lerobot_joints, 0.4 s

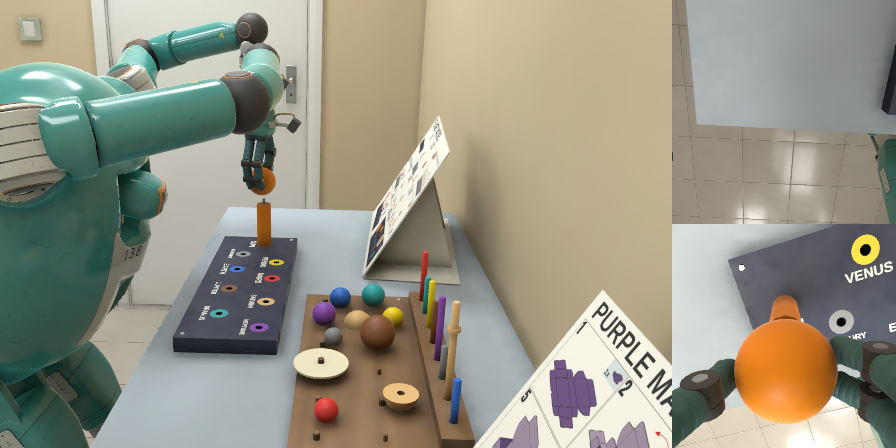R joints 127 -5 -66 64 94 -97 -160, 325 258 163, -1 0 -100, -23 -97 0, 48, tips 0 -33 145, 12 33 147, -12 33 146. L joints 133 132 -93 126 -71 103 -67, 283 460 216, 0 0 -100, 0 -100 0, 126, tips 0 75 145, 12 -74 147, -12 -74 147. Torso joints 419. Base. Camera 482 -1042 508, 0 95 -32, 100 1 3
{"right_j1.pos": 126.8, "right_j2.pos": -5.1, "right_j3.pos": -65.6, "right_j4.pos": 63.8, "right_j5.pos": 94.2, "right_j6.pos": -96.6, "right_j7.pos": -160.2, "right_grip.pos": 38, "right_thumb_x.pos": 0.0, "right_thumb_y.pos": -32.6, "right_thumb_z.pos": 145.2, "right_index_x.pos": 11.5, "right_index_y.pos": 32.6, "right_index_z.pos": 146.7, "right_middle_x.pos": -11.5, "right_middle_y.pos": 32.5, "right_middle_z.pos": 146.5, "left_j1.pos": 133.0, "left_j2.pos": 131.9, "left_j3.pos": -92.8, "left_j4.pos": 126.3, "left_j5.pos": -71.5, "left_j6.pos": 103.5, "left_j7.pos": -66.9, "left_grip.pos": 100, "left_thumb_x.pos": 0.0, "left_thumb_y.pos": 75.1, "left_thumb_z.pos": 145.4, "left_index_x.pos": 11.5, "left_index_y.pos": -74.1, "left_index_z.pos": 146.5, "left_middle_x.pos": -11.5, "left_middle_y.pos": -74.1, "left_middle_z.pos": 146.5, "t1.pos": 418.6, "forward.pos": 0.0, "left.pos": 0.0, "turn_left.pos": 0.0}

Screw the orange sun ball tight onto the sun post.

{"right_j1.pos": 125.9, "right_j2.pos": -5.2, "right_j3.pos": -66.1, "right_j4.pos": 63.5, "right_j5.pos": 93.6, "right_j6.pos": -96.1, "right_j7.pos": -160.7, "right_grip.pos": 26, "right_thumb_x.pos": 0.0, "right_thumb_y.pos": -19.3, "right_thumb_z.pos": 142.2, "right_index_x.pos": 11.5, "right_index_y.pos": 21.7, "right_index_z.pos": 144.7, "right_middle_x.pos": -11.5, "right_middle_y.pos": 21.7, "right_middle_z.pos": 144.4, "left_j1.pos": 133.0, "left_j2.pos": 131.9, "left_j3.pos": -92.8, "left_j4.pos": 126.3, "left_j5.pos": -71.5, "left_j6.pos": 103.5, "left_j7.pos": -66.9, "left_grip.pos": 100, "left_thumb_x.pos": 0.0, "left_thumb_y.pos": 75.1, "left_thumb_z.pos": 145.4, "left_index_x.pos": 11.5, "left_index_y.pos": -74.1, "left_index_z.pos": 146.5, "left_middle_x.pos": -11.5, "left_middle_y.pos": -74.1, "left_middle_z.pos": 146.5, "t1.pos": 418.6, "forward.pos": 0.0, "left.pos": 0.0, "turn_left.pos": 0.0}
